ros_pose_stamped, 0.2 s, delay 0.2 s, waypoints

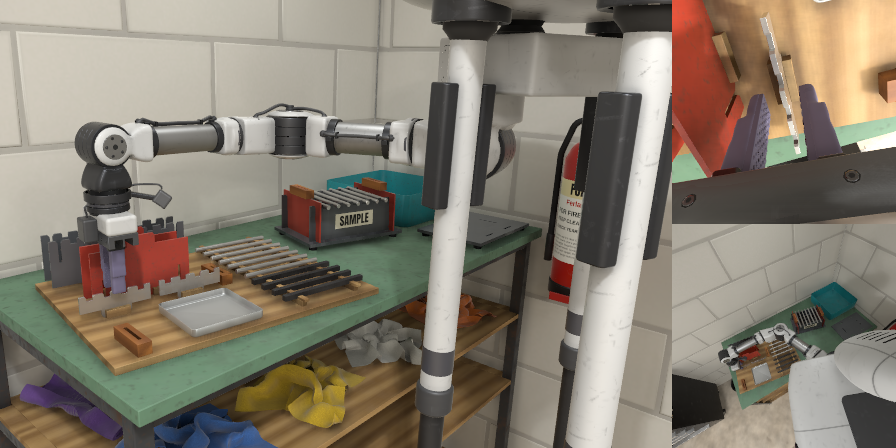R 430 576 67, 0 0 -100, -98 -21 0, 25. Base. Camera -523 687 413, 85 -46 -26, -47 -88 2
pose: {position: {x: 0.4299, y: 0.5759, z: 0.0674}, orientation: {x: -0.779, y: 0.627, z: 0.000, w: 0.001}}
gripper: {position: 0.0246}
base: {forward: 0.0000, left: 0.0000, turn_left: 0.000}

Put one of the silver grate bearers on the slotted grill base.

pose: {position: {x: 0.4302, y: 0.5757, z: 0.0444}, orientation: {x: -0.775, y: 0.632, z: 0.000, w: 0.003}}
base: {forward: 0.0002, left: 0.0004, turn_left: -0.001}
